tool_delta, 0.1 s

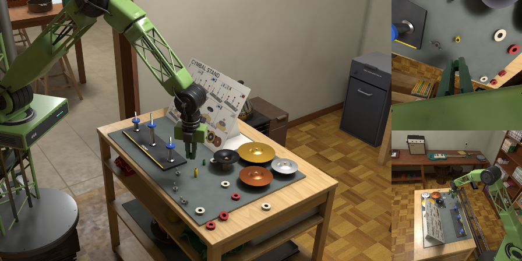R -13 937 1409, 1 100 -1, 96 -1 -27, 11. Base. Camera 1805, 0 50 87, 100 0 0

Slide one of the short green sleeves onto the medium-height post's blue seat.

R537455477501500500496 B500500500
